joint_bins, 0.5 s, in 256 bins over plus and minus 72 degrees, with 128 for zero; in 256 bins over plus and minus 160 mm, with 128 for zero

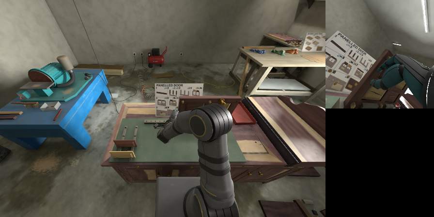R joints -8 29 22 128 55 -75 -19, 527 78 241, 67 -22 -71, 60 -40 69, 15, tips 13 20 105, 13 59 105, 5 36 62. Torso joints 581. Base. Head 0 45. Camera 21 159 806, 71 0 -71, 0 -100 0

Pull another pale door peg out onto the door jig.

148 111 120 136 132 139 163 49 128 128 128 128 128 128 128 128 128 128 128 128 128 128 128
